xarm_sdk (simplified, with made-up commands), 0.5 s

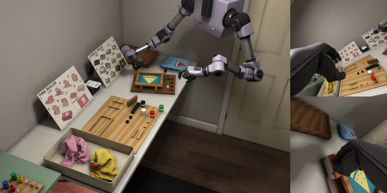R 289 -540 99, 0 0 -100, -100 4 0, 22, tips 14 28 124, 22 65 126, 5 65 125, -12 43 56, -28 40 51. L 434 180 411, 35 -41 -84, -54 65 -54, 40, tips 15 -19 124, 23 -74 126, 5 -74 125, -11 -40 66, -27 -38 59. Base. Camera 1602 1328 1450, -49 -65 -59, -80 60 1
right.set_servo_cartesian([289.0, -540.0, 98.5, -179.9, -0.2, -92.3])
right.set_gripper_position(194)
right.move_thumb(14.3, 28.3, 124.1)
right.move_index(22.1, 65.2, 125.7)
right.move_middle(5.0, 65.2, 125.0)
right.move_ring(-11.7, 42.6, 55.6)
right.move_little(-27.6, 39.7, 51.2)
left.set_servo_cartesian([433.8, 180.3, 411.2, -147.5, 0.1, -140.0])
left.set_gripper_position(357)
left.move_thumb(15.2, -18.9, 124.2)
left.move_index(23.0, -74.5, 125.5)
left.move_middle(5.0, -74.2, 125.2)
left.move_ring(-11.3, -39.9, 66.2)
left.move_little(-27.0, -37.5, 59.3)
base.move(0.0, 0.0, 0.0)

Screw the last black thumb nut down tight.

right.set_servo_cartesian([289.0, -539.7, 98.8, -180.1, 0.0, -93.1])
right.set_gripper_position(232)
right.move_thumb(14.7, 25.5, 124.3)
right.move_index(22.2, 67.8, 125.8)
right.move_middle(5.0, 67.5, 125.2)
right.move_ring(-11.6, 42.2, 56.1)
right.move_little(-27.4, 39.7, 51.1)
left.set_servo_cartesian([433.7, 180.8, 411.3, -147.6, 0.1, -140.1])
left.set_gripper_position(354)
left.move_thumb(15.2, -19.7, 124.5)
left.move_index(23.4, -73.8, 125.6)
left.move_middle(5.0, -74.0, 125.2)
left.move_ring(-11.5, -40.2, 66.0)
left.move_little(-27.3, -37.7, 59.0)
